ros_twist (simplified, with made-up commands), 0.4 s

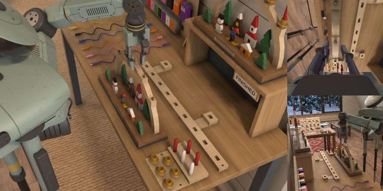R 613 -5 251, 1 0 -100, 93 -37 1, 35. Base. Camera -88 -684 1004, 53 49 -69, 68 -73 1

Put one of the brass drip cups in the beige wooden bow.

twist: {linear: {x: -0.103, y: -0.033, z: 0.072}, angular: {x: 0.00, y: 0.00, z: 0.00}}
gripper: {position: 0.035}
cmd_vel: {linear: {x: 0.000, y: 0.000}, angular: {z: 0.000}}
